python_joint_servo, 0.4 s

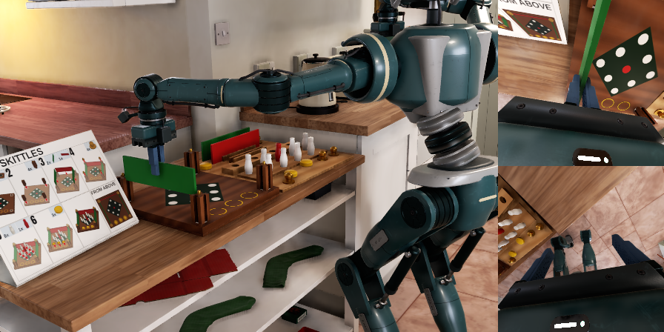R joints 120 41 -93 108 -63 99 -111, 389 -150 1049, 0 0 -100, 0 -100 0, 110. L joints 103 106 -98 61 -95 93 -18, 189 756 867, 0 0 -100, 44 -90 0, 7. Torso joints 307. Base. Camera -1144 1167 1295, 85 -43 -30, -46 -89 -4
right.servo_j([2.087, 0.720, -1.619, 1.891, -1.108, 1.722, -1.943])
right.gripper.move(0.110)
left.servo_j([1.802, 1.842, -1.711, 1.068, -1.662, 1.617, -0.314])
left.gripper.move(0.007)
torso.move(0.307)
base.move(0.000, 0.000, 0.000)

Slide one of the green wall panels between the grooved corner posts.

left.servo_j([1.794, 1.842, -1.746, 1.066, -1.640, 1.581, -0.314])
left.gripper.move(0.000)
